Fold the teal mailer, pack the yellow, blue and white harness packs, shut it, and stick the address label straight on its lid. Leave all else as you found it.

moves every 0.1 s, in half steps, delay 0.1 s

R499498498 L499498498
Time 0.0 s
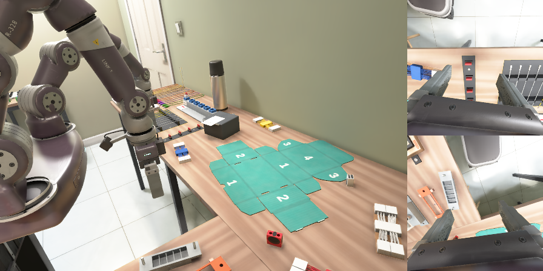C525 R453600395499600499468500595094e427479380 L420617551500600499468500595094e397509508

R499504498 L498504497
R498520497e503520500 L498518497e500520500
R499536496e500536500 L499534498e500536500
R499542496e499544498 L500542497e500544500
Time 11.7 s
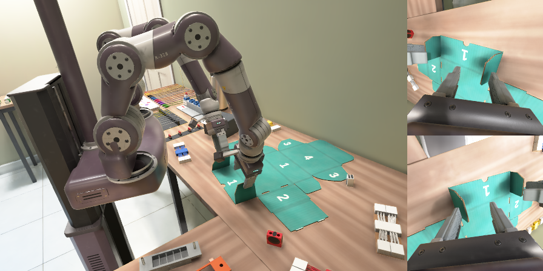C525 R514624427487590542471456585060e493509400 L501623468515590458471544585060e460511490

R587526426475500494500 L522526610524500509500
R585528424474500492500 L521528612526500508500
R581524425474500492500 L518526611526500508500
R580522423476500491500 L515524611526500508500
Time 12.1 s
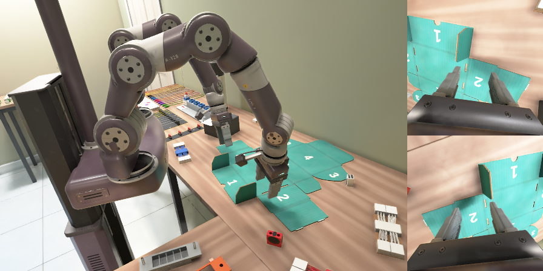C525 R531627413491596527469472591060e500512396 L505627490509596473469529591060e467510498

R581524425476500491500 L517526610526500508500
R576522428476502491500 L518524604526500508500
R550514453482502493500 L511516569
hold
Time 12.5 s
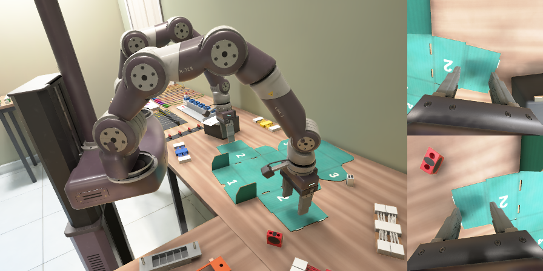C525 R548633398496599511468488594060e507520392 L509632512504599489468511594060e475515507

R501496494 L496498505
hold
hold
hold
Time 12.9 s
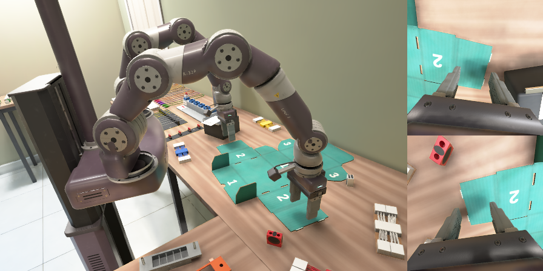C525 R550633395498600508468492594060e508521392 L510633516503600492468509594060e475515508

R501500502
L500500500
hold
hold
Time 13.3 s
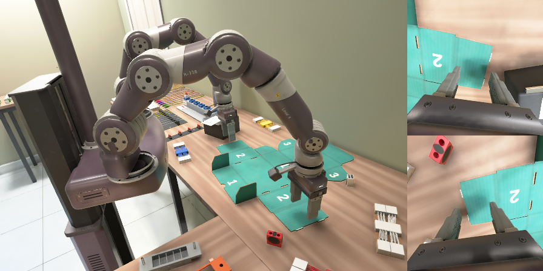C525 R551633396498600508468492594060e508521392 L510633516503600492468508594060e475515508

hold
R503528500 L501528502
R506556501 L504556502
R506558501 L503558500
R502538503 L502540499
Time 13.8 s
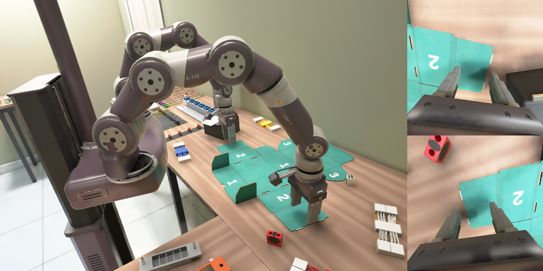C525 R551639396497600508468492594060e510526392 L511639516503600492468508594060e478520509

R495518506 L498520494
R491508512 L499510488
R490508517 L501510484
R490506520502500503500 L503508480
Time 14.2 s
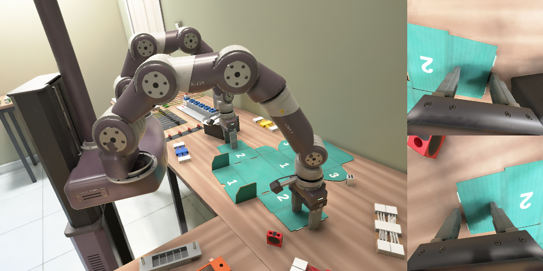C525 R552644396499600507468493594062e512530393 L511643516503600494468507594062e480524509

R492490516511500504500 L503494480488498497500
R496472511522500506500 L501474482478498494500
R492452516529500509500 L503452478471500491500
R485438526530500510500 L504438472470500490500
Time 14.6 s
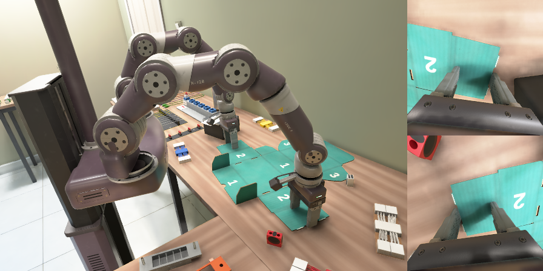C525 R551642398496599511468488594064e511528392 L512641514504599489467512594064e479522509

R477438540531500512500 L506438461467500489500
R474446549534500512506 L511444452467500489500
R471458559536500511500 L516454441467502489500
R471472564533502508500 L517466432468500491500
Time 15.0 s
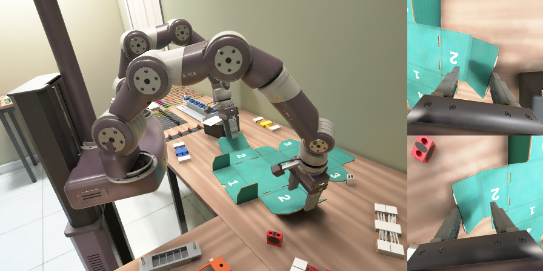C525 R550628403492596528468471590062e508521389 L514628510511595472469530590063e473515510

R470486570526502505500 L519482426475500494500
R469502573520500507510 L520500423480500497500
R470518570510500510500 L519518426486500498500
R476530558506498511491 L515528439
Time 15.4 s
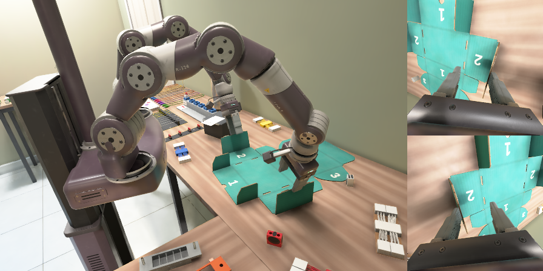C525 R545620415490590543469456585069e506517392 L518621497515590459471544585059e472513506

R492520503501500504500 L495516494498500501500
R515498446498502497500 L479496553504500502500
R526490414488500494500 L469488585514500505500
R527502415478498497500 L469502585522500506500
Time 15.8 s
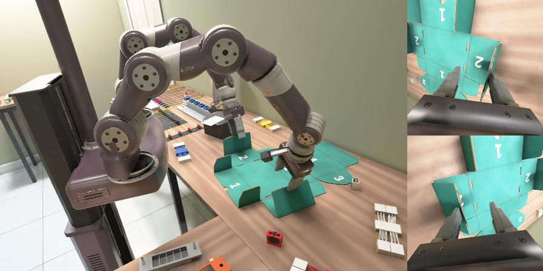C525 R545623416488590542471456585060e506518393 L519623496514590458471544585060e472514506

R547498455475500496500 L509498568523500508500
R572486499478500494500 L555486547520500507500
R579488533481500494500 L582486524519500506500
R574498552482500493500 L589498506519500506500
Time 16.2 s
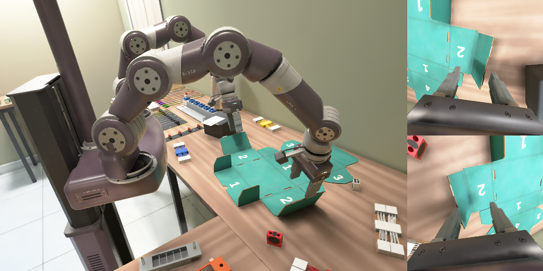C525 R555622406491596528469470590060e509521392 L520622510510595472469530590060e474513509

R553512565482500493500 L580512483519500506500
R531526572482500493500 L567526465518500504500
R509538576484500492500 L552538449518500504500
R495544571484500492500 L540544443517498502500
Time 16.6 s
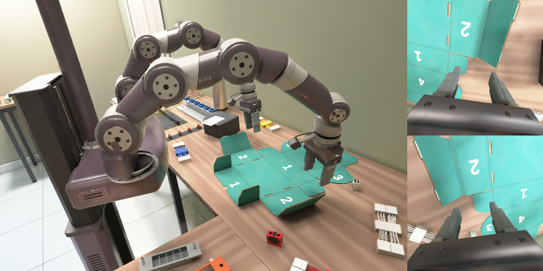C525 R567625419494599515468484593060e513528403 L537624507505599485468516593060e485520504

R493530545 L520530460511498502500
R495512516496500498500 L505512484
hold
hold
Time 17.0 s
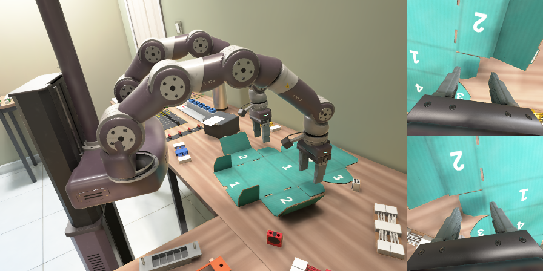C525 R567631429497600507468492594060e513532411 L543631500502600493467507594060e490527497

hold
hold
R497498500 L497498500
hold
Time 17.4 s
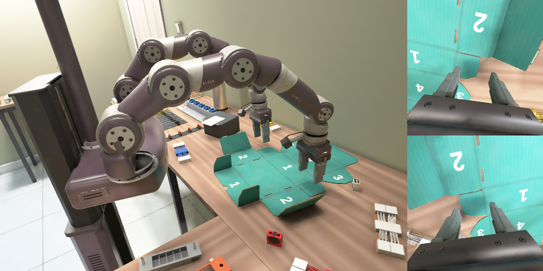C525 R567631428497600507467492594060e513532411 L543631500503600493467508594060e490527497

R496498498
R496498498
L497498500
hold
R502520493 L502518493500502500500
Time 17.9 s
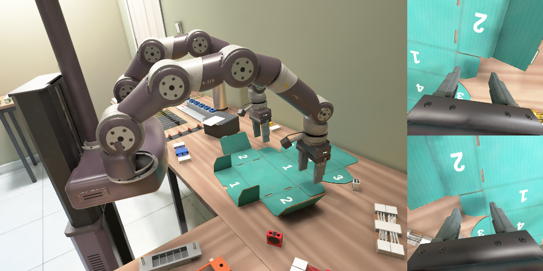C525 R567631428497600507467492594060e513532411 L543631500503600493467508594060e490526497

R508556481 L511556482
R510572480500502500500 L513572478
R508558487 L508558487
R499532498 L501532494
